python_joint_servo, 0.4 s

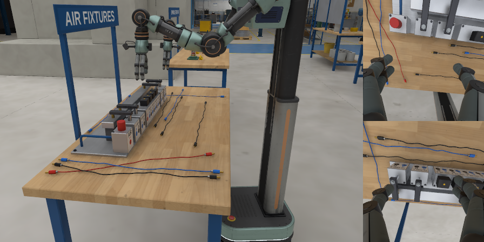R joints 17 15 100 14 -111 -87, 515 -319 262, 10 -2 -99, 2 100 -2, 109, tips 0 -64 146, 12 62 147, -12 62 147. L joints 40 -5 76 -5 -114 85, 607 196 320, 3 0 -100, -11 -99 0, 110, tips 0 64 146, 12 -63 147, -12 -63 147. Torso joints 932. Base. Camera 470 1451 584, -2 -93 -37, -100 3 -1
right.servo_j([0.303, 0.257, 1.737, 0.248, -1.929, -1.515])
right.gripper.move(0.109)
right.move_thumb(0.000, -0.064, 0.146)
right.move_index(0.012, 0.062, 0.147)
right.move_middle(-0.012, 0.062, 0.147)
left.servo_j([0.700, -0.095, 1.325, -0.080, -1.994, 1.489])
left.gripper.move(0.110)
left.move_thumb(0.000, 0.064, 0.146)
left.move_index(0.012, -0.063, 0.147)
left.move_middle(-0.012, -0.063, 0.147)
torso.move(0.932)
base.move(0.000, 0.000, 0.000)

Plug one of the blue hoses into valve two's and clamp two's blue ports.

right.servo_j([-0.164, 0.206, 2.076, 0.094, -1.467, -1.394])
right.gripper.move(0.084)
right.move_thumb(0.000, -0.054, 0.146)
right.move_index(0.012, 0.045, 0.147)
right.move_middle(-0.012, 0.045, 0.147)
left.servo_j([0.568, -0.101, 1.487, -0.080, -1.936, 1.106])
left.gripper.move(0.085)
left.move_thumb(0.000, 0.054, 0.146)
left.move_index(0.012, -0.046, 0.147)
left.move_middle(-0.012, -0.046, 0.147)
